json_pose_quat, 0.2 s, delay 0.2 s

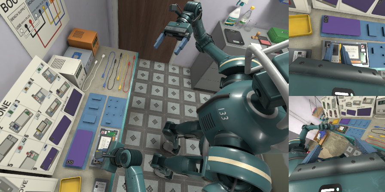R 396 -154 338, 17 86 -48, 82 -39 -41, 110. L 472 310 50, 64 9 -77, 14 -99 0, 24. Base. Camera 339 368 750, 10 -52 -85, -91 -39 14
{"right": {"position": [0.396, -0.154, 0.338], "rotation": [0.410, -0.777, -0.368, -0.306], "gripper": 0.110}, "left": {"position": [0.472, 0.310, 0.050], "rotation": [0.026, -0.937, -0.065, -0.342], "gripper": 0.024}, "base": [0.000, 0.000, 0.000]}

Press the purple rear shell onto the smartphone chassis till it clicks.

{"left": {"position": [0.495, 0.311, 0.061], "rotation": [-0.025, -0.937, 0.078, -0.340], "gripper": 0.082}}
